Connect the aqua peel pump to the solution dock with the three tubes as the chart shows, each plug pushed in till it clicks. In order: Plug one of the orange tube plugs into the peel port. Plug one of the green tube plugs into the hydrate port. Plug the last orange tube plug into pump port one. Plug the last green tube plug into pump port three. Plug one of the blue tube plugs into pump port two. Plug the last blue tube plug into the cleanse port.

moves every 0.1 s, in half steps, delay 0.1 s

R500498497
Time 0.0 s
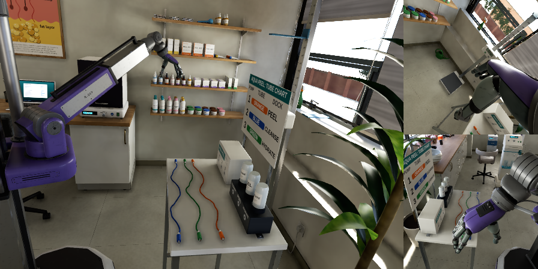C521 R461556624500600500587500550093t515490622i521603619m504605623r487605619l472601598e426518589

B496496500
B486488500
B475478500
B469471500
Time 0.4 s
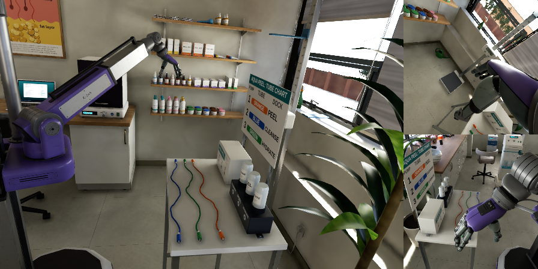C521 R460557622500600499587501550093t515490622i521603619m504605623r487605619l472601598e425518586

B469470500
B474476500
B485487500
hold
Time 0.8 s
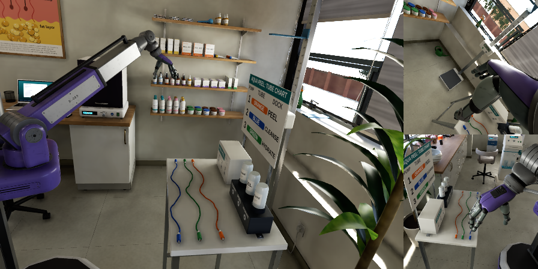C521 R454556603500600500587500550093t515490622i521603619m504605623r487605619l472601598e420518569

hold
hold
hold
hold
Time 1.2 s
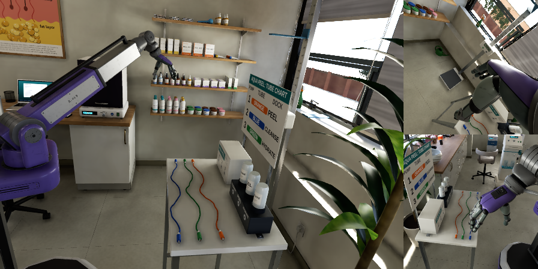C521 R454556603500600500587500550093t515490622i521603619m504605623r487605619l472601598e419518568

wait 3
Ri499500500m500493501r500498501
Ri497500500m500469498r500479503l500492504
Ri495500500m501450485r500454495l502470507
Rm502446472r503436471l507443493
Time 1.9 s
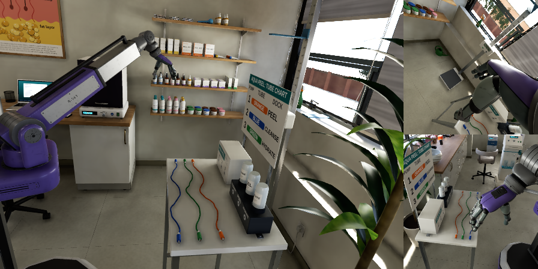C521 R454556603500600500587500550093t515490622i520603619m504594624r487600621l472600599e419518568

Ri497500500m502464472r504451461l509443472
Rm501484482r503476469l509464470
Rm501494491r501493485l504487477
Rm500496493r500498496
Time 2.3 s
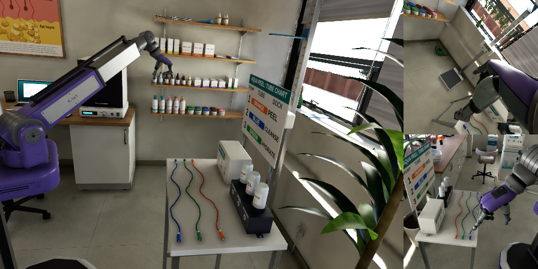C521 R454556603500600500587500550067t515490622i516603619m506540594r491535587l480536581e419518568

R500500494t500502500i500498501m500497494r501497493l501499495
R505504483499500499500t500506500i500495502
R512512467497502497500t500509500i500492502r500499496
R522524443494504497500t500510500i500491502
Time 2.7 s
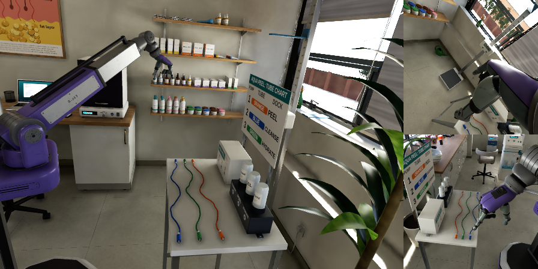C521 R455557602500600499587500550061t515493622i515601619m506536587r491531579l482533571e420518567

R530534423493506496500t500509498i500491500
R535540409491506494500t500510492i500491495
R535544406490506496500t500511488i500491490
R537544405490504496500t500509488i500491486
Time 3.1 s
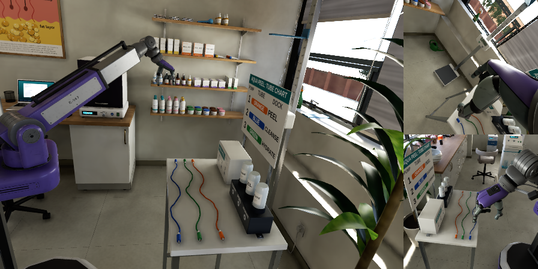C521 R461563588503600495588500547042t515505620i515589620m506536587r491531579l482532571e422525557

R537542405489506495500t501509491i501490489
R537542405489506495500t501509494i501490494
R537544405489506495500t502510496i502490498
R537544405489506495500t501507498i501496499
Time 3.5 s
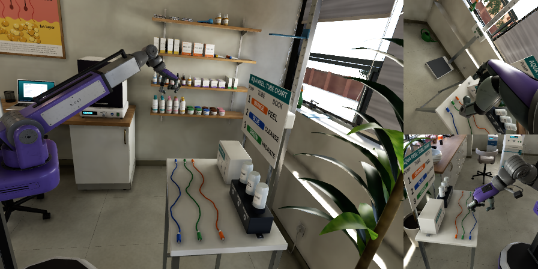C521 R468573568506599487590500544023t516518607i516576606m506536587r491531579l482532571e426534543

R535544403489506495500t501508497i501494497m500500499r500499498l501500499
R537544405490506496500t500499500i500498500m500501500r500500499l501500500
R537544405490506496500t500501500i500497501
R537542405489506495500t500503499i501495499m501500500r500500499l501500500
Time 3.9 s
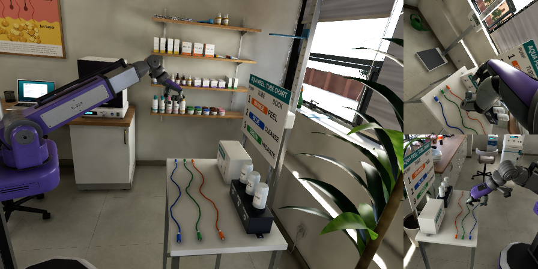C521 R476583549509598480592500540012t517526604i518569604m506536586r491531578l482532570e430543529

R537544405489506495500t501513496i502487494m500498496r500499496l501499497
R537544405489506495500t500501500i500501500m500500501r500500499l500500501
R537544405489506495500i499505502r500500501
R537544405487506496500
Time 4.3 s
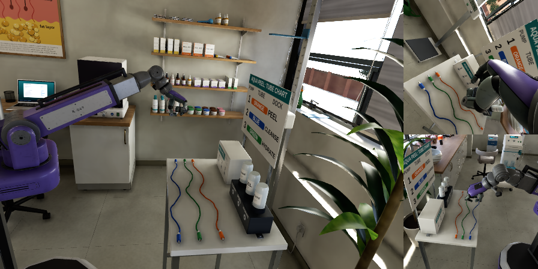C521 R484592529511596473593500536000t518533602i519561602m506535584r491531576l482532568e434552517

R537544405489506497500
R537544407490506496500
R537544407490506496500
R535544406489506495500
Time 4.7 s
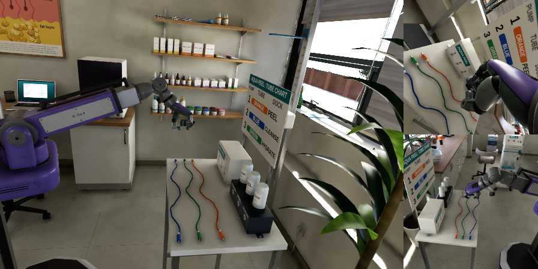C521 R492602509512593465595500532010t517528604i518568605m506536587r491531579l482532571e439561504

R535544406487506496500
R537544407487506496500
R538544406490506496500
R538544406490506496500
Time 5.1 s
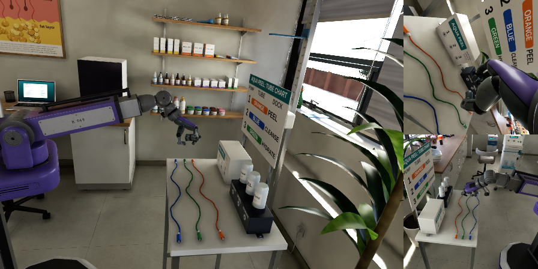C521 R500611489512589457596501528010t517527604i518568605m506536587r491531579l482532571e445570492

R538544406489506497500
R537544407487506496500
R537544407489506495500
R538546406489506495500
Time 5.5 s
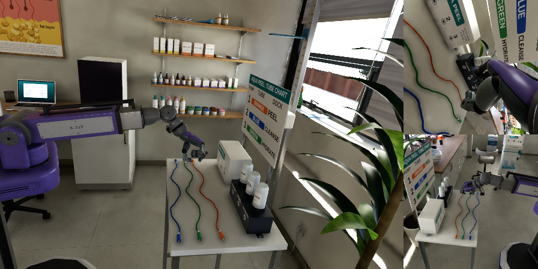C521 R508621470512586450597501524010t517527604i518568605m506536587r491531579l482532571e451578480

R537544407489506497500
R537544407489506497500
R538544409489504497500
R538544409489504497500
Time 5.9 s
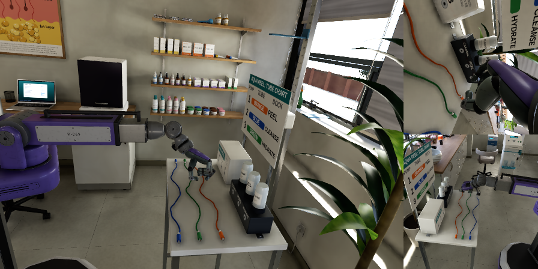C521 R516630450511581443598500520010t517527604i518568605m506536587r491531579l482532571e458588468

R538544409489506497500
R537546407489506497500
R537544410489506497500
R533540417489504497500
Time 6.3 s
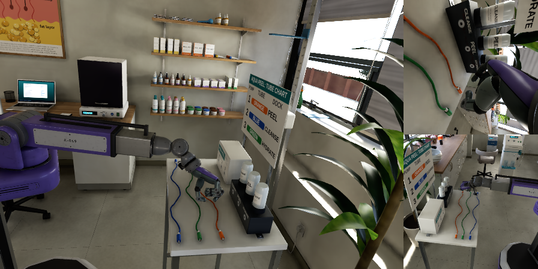C521 R524640430510577436599501516010t517527604i518568605m506536587r491531579l482532571e467597456

R529532430491504497500
R522524446494504497500
R518518459494502497500
R511512474
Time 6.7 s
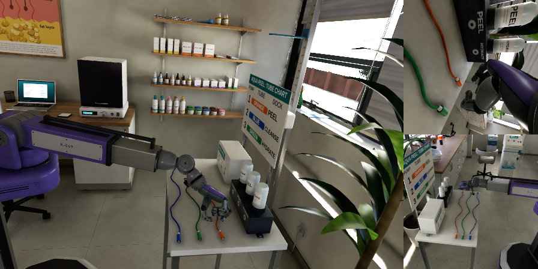C521 R530647415508572432599500512010t517527604i518568605m506536587r491531579l482532571e473605446

R507506484497500500500
R503502491
R501500496499502499500
hold
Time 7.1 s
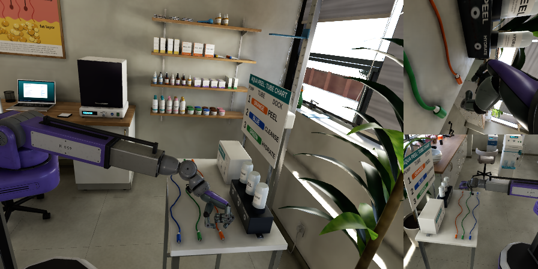C521 R532649411508571430599500512010t517527604i518568605m506536587r491531579l482532571e475608443

hold
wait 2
R497498500
hold
hold
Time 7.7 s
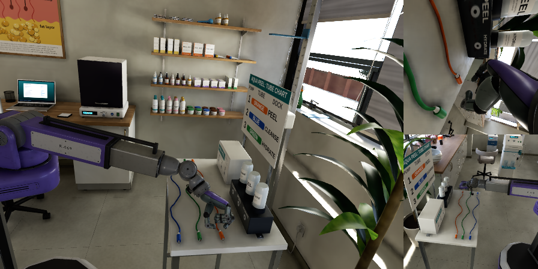C521 R532649411508571430599500512010t517527604i518568605m506536587r491531579l482532571e475608443

hold
R499504501
R500514503
R504528504
R506538506
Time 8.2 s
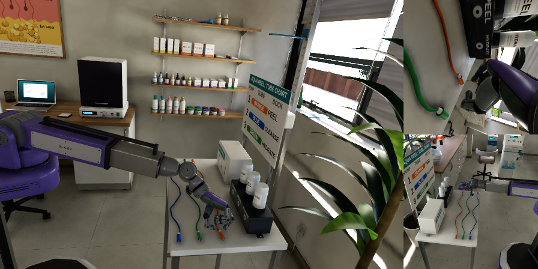C521 R532651411508571430599500511010t517527604i518568605m506536587r491531579l482532571e475609443

R504536504
R503528503
R499520501
R499512501
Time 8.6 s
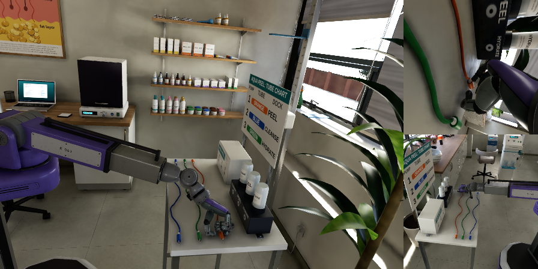C521 R533658412508571430599500511010t517527604i518568605m506536587r491531579l482532571e477615444

hold
hold
Rt500503500i500497500
Rt501505500i501496500
hold
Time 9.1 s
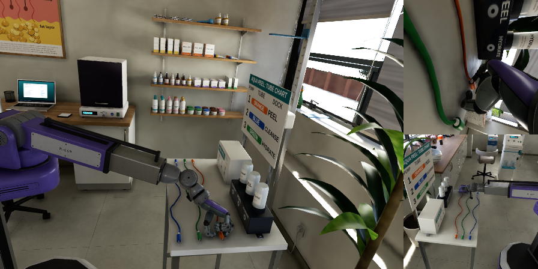C521 R533659412509571430599499511010t517528604i517569605m506536587r491531579l482532571e477616444

Ri501495499
Rt500501500
Rt500501500i501495499
Rt500501500
